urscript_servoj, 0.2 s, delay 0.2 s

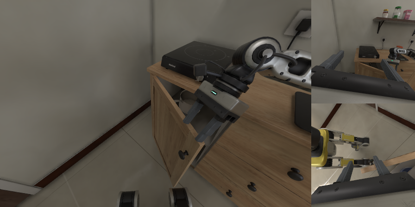R joints 79 60 -71 127 -61 80 -31, 286 -119 392, -29 49 -82, 96 19 -22, 60. L joints 43 51 33 129 -75 85 0, 332 262 687, 68 -73 -7, -73 -66 -16, 110. Torso joints 217. Camera 121 -4 659, 71 -4 -71, -5 -100 0
servoj([1.3720, 1.0534, -1.2410, 2.2181, -1.0656, 1.3918, -0.5494]) # right
rq_move(117) # right
servoj([0.7428, 0.8943, 0.5801, 2.2441, -1.3126, 1.4840, -0.0029]) # left
rq_move(0) # left
set_torso([0.217])

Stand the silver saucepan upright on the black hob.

servoj([1.1184, 1.5340, -1.2315, 2.3191, -0.9413, 1.0833, -0.9089]) # right
servoj([0.7430, 0.8952, 0.5794, 2.2442, -1.3135, 1.4840, -0.0023]) # left
